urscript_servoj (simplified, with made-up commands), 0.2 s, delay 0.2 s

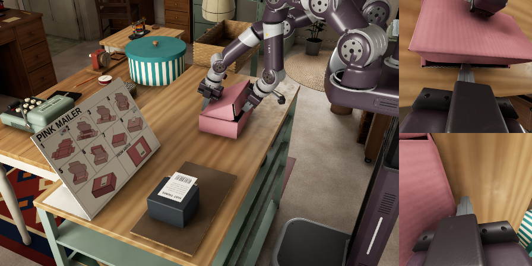R joints -22 86 14 32 -9 34 -64, 617 10 903, 27 1 -96, 96 4 27, 0. L joints -23 50 31 107 -2 -40 23, 427 29 956, 48 -23 -85, -9 -97 22, 0. Torso joints 903. Base. Camera 57 1255 1689, 35 -75 -56, -91 -42 0
right: servoj([-0.3780, 1.5030, 0.2452, 0.5566, -0.1615, 0.5855, -1.1088])
right: rq_move(255)
left: servoj([-0.3987, 0.8759, 0.5340, 1.8738, -0.0402, -0.7047, 0.4065])
left: rq_move(255)
set_torso([0.903])
set_base([0.000, 0.000, 0.0000])

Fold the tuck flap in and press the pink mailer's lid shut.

right: servoj([-0.3818, 1.5683, 0.2338, 0.5085, -0.2120, 0.5424, -1.0556])
left: servoj([-0.4134, 0.8947, 0.4355, 1.8162, -0.0538, -0.3450, 0.4759])
